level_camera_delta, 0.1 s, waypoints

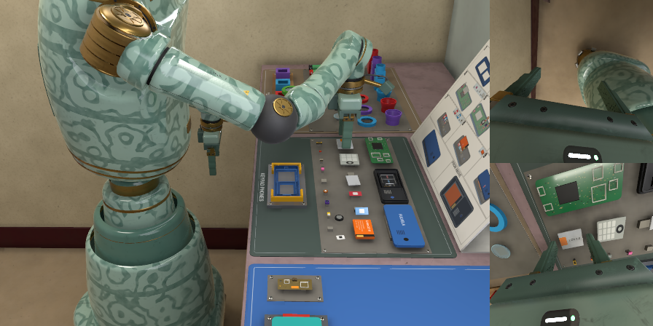R 214 602 1117, -1 100 0, -5 0 -100, 55. L -129 863 1463, -1 100 -1, -3 -1 -100, 110. Base. Camera 1433, -2 51 86, 100 4 0

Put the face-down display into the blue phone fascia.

R500513501500500499500 L500500500500500500500 B500500500
